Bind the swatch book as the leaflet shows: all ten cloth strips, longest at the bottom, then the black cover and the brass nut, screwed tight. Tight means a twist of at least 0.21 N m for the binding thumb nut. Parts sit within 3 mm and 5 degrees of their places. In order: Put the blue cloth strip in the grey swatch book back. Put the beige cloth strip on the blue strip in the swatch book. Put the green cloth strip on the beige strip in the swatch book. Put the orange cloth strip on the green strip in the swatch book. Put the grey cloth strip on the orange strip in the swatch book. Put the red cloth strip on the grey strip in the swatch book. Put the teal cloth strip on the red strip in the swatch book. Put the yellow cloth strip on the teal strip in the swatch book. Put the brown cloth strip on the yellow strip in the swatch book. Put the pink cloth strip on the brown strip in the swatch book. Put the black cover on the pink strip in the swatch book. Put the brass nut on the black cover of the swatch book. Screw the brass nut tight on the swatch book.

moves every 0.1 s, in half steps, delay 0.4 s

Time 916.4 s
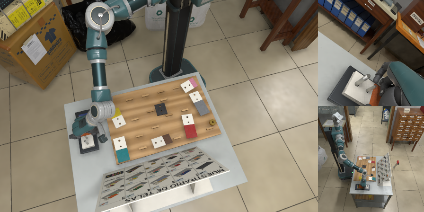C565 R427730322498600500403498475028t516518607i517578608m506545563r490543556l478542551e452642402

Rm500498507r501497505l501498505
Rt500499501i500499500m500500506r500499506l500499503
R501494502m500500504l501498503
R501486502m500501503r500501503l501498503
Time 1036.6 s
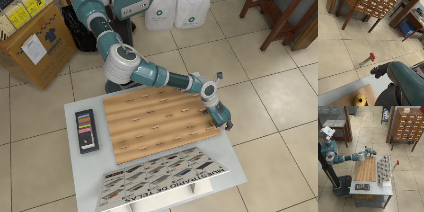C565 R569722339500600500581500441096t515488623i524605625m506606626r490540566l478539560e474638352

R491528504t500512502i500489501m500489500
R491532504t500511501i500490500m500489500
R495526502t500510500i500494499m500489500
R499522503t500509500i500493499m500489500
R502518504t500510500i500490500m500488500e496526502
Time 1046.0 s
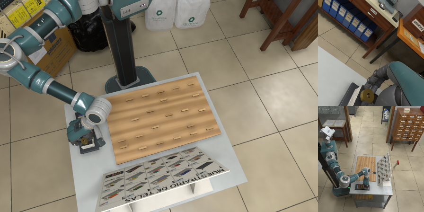C565 R429716313500600500404500473021t515527624i524562626m507563625r490543556l478542551e386640357

R501502506500604500500t504515496i499491497m499494498
R501502506499606498500
R499504507499606498500m500495498
R500504509500606500500
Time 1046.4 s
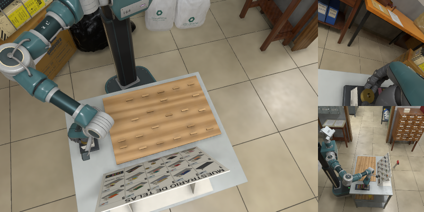C565 R429717313500600499409500541021t514527624i524562626m506562625r490543556l478542551e395641352

R500504509500606500500e483506510
R500504509499606498500
R500504509499606498500
R500504509499606498500i498494498m500498499
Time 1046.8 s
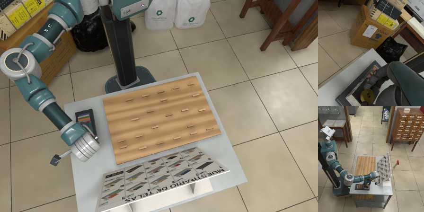C565 R429717314500600500466500594020t515526624i524561625m506561625r490543556l478542551e396644352

R500504509498604501500
R500504509498604501500
R501504508499606498500i499496499
R501504508499600498500
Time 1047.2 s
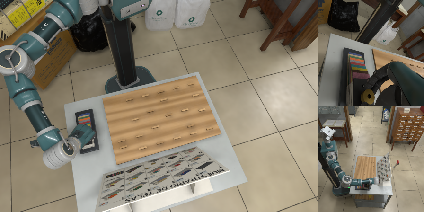C565 R430717314500600500543500590020t515525624i524559625m506560624r490543556l478542551e386645357

R500504509499562498500
R500504509499522498500
Rt506516496m500494498
hold
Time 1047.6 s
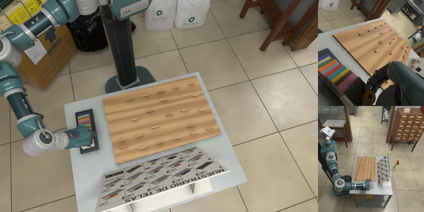C565 R430716313500600500594500535021t513525624i523559625m506562625r490543556l478542551e372643369

Rt504512498i500496499m500496499
R498498501t501504500i500499500m500499500
R498494495501496502500t499500500i500501500m500501500
R499496494501480502500t499498500i499501500m500501500
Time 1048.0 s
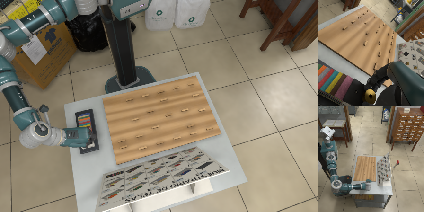C565 R430716313501600499597499525020t514526624i523560625m506562625r490543556l478542551e370642371

R500498496500458500500t499497499i499501499m500501499
R502500499500428500500t500497499i499500499m500502499e552504450
R503500501500404500500t500496500i500504499m500506500r500499501l500499501
R503498501500392500500t501498501i500507500m500506501r500499502l500500503
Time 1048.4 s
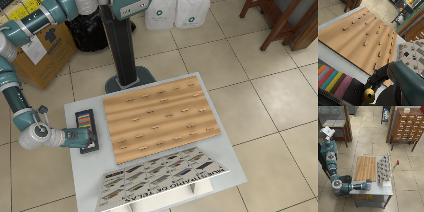C565 R429716313500600500595500531024t514525624i523563626m506564625r490543556l478542551e372643369

R502498504501390502500t501500501i501507500r500498506l500499504
R502496505501390502500i501504500r500499504l501498506
R502498505501390502500t501501500i501500500r500497504l501498504
R502498504501390502500i500499500r500498503l500500502
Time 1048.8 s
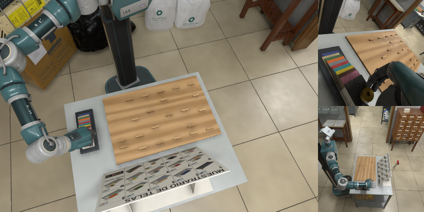C565 R430717312501600500557500582034t513521624i523568625m506570625r490542557l478542552e385644358

R500498504501390502500r500499503l500500502e533488481
R500498504501390502500
R500496504501390502500r500500502
R500498504501390502500r500501501l501499501
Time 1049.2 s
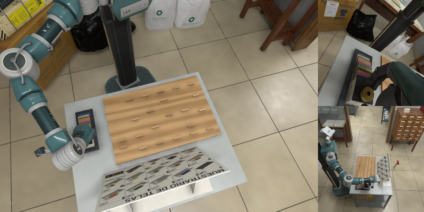C565 R430717313501600499479501598035t515522624i524572625m506571626r490539563l478540558e395645352

R500498504501392502500r500501501
R499498503501392502500
R497498503501392502500
R497500503501392502500
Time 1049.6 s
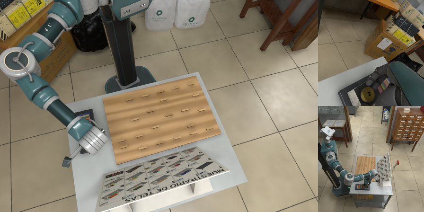C565 R430717313501600500409501541035t515522624i524571625m506571626r490540565l479539560e396642352

R499500503501392502500
R499498503500394500500
R498498501500394500500
R498500501502392499500
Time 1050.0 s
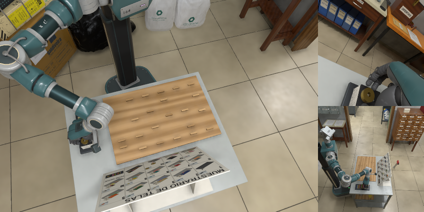C565 R429717314500600500404500471035t515522624i524571625m506571626r490540566l479539560e386640357

R498500501503392501500
R498500501500398500500
R498502501501404497500
R498500501501434497500
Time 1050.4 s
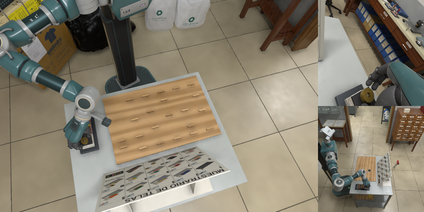C565 R429717313500600501456501410035t515522624i524571625m506571626r490540566l479539560e370640371

R497498499499474498500
R500498500
R500498500499500498500
hold
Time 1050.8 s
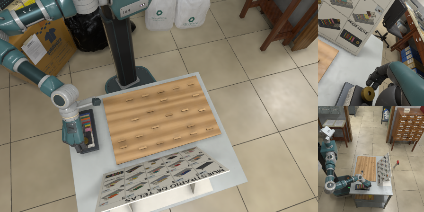C565 R428717313499600500521501402035t515522624i524571625m506571626r490540566l479539560e361640384

Rt500501500i500499500m500498500
Rt500505500i500495500m500494500
hold
Rt500505500i500495500m500494500
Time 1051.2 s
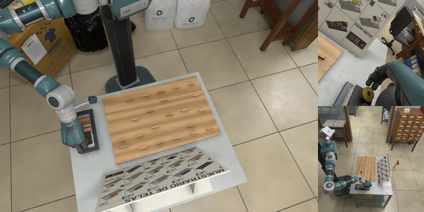C565 R428717313500600500524500403035t515522624i524571625m506571626r490540566l479539560e361640384

Rt500504500i500495500m500494500
Rt500499500i500495500m500494500
R502498504500502500500t500499500i500501500m501494500
R502498504500528500500t501505499i499498499m500499499
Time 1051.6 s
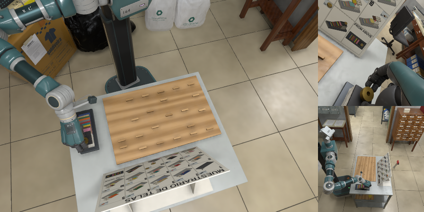C565 R428717313500600500524500403024t515527625i524566625m506564626r490540566l479539560e361640384

R502498505500564500500t501510498i499495499m500497498r500500498l500500498
R504498505497590499500t501513497i499493499m500495497r500500497
R504496505496602500500i499493498l501500497
R506496504498606501500t503512497i499493498m500494498r500500497
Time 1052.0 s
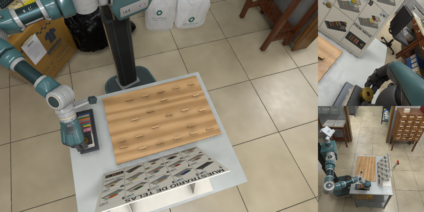C565 R428717313500600501509501400021t515527624i524566625m506561626r490540566l479539560e361640383

R505496502498606501500r500500497l501500497
R505496502498606501500t504512497m499495498e578490425
R507496501498608501500t505513497r500500497l500500498
R506494499498608501500l500500498
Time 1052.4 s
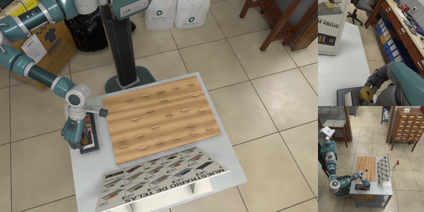C565 R428717314501600500446501416019t513528624i524564625m507560625r491540562l479539557e372641370

R506496499498608501500
R504496498498608501500t506513497r499501498l500501498e550508471
R504496498500608500500
R504496498497608499500
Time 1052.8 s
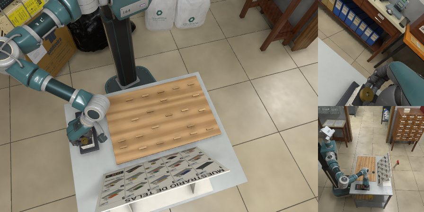C565 R429717314500600500402500480019t512528624i524564625m506560625r491540559l479539554e387641357

R503496497497606499500i499493498r500502499l500501499
R501496497497606499500e512508492
R499496498498608501500
R499496498498608501500
